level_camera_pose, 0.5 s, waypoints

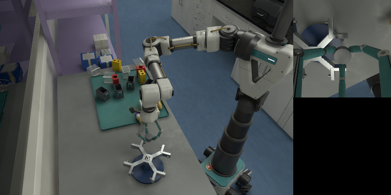R 16 906 716, 0 100 0, 72 0 69, 34, tips 0 -22 198, 20 12 199, -21 13 199. Base. Camera 1054, 1 66 75, 100 -1 0
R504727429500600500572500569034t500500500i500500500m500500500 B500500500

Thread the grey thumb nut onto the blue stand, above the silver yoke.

R503727407500600500560500580019t500517495i476487491m525485491
